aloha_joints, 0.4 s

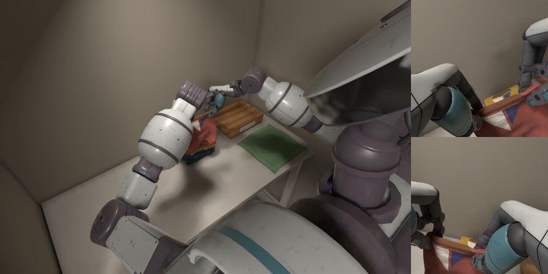R joints 35 42 -14 109 53 -67 39, 710 -258 1017, 6 50 -86, 100 -7 3, 0, tips 22 43 153, 25 65 155, 9 56 79. L joints 66 12 -58 98 22 -89 62, 717 -151 1017, 2 -13 -99, -100 4 -3, 0, tips 13 -51 151, 25 -69 155, 9 -56 78. Torso joints 539. Base. Camera 14 301 1701, 58 -45 -68, -62 -78 -2
[1.151, 0.203, -1.018, 1.713, 0.379, -1.554, 1.080, 0.00, 0.013, -0.051, 0.151, 0.025, -0.069, 0.155, 0.009, -0.056, 0.078, 0.618, 0.741, -0.246, 1.894, 0.927, -1.163, 0.678, 0.00, 0.022, 0.043, 0.153, 0.025, 0.065, 0.155, 0.009, 0.056, 0.079, 0.539, 0.000, 0.000, 0.000]

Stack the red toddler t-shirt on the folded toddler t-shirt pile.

[1.143, 0.200, -1.025, 1.668, 0.359, -1.505, 1.069, 0.00, 0.024, -0.071, 0.143, 0.029, -0.047, 0.145, 0.009, -0.056, 0.079, 0.627, 0.722, -0.264, 1.847, 0.911, -1.131, 0.646, 0.00, 0.024, 0.069, 0.144, 0.030, 0.038, 0.143, 0.009, 0.056, 0.079, 0.539, 0.000, 0.000, 0.000]
